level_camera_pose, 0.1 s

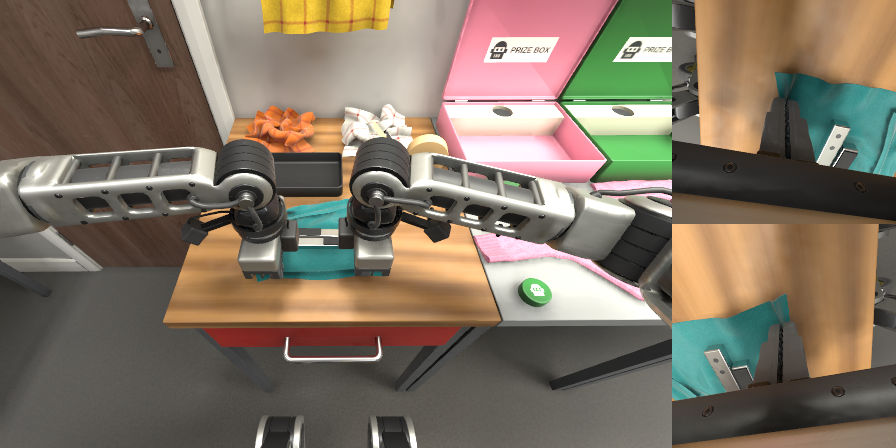R 48 432 247, 0 100 1, 0 1 -100, 2. L -98 433 242, 0 100 0, -1 0 100, 2. Base. Head 0 52. Camera 1248, 0 79 62, 100 0 0
R512608312500600501500501400002 L475608311500600500499500600002 B500500500 E500500

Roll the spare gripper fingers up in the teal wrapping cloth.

R512608309500600501500501400000 L475608308500600499499501600000
